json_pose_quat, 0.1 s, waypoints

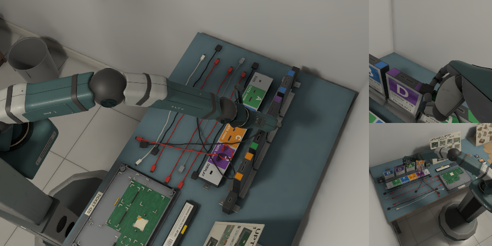R 446 -684 145, 43 -2 -90, -4 -100 1, 9, tips 18 30 106, 18 63 108, 6 44 65. Base. Camera -211 -755 1431, 39 23 -89, 38 -92 -7
{"arm": {"position": [0.446, -0.684, 0.145], "rotation": [0.009, 0.976, -0.017, 0.218], "gripper": 0.009, "thumb": [0.018, 0.030, 0.106], "index": [0.018, 0.063, 0.108], "middle": [0.006, 0.044, 0.065]}, "base": [0.000, 0.000, 0.000]}

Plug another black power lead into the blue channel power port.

{"arm": {"position": [0.447, -0.684, 0.144], "rotation": [0.021, 0.958, -0.067, 0.277], "gripper": 0.005, "thumb": [0.017, 0.031, 0.106], "index": [0.019, 0.058, 0.106], "middle": [0.006, 0.044, 0.068]}}
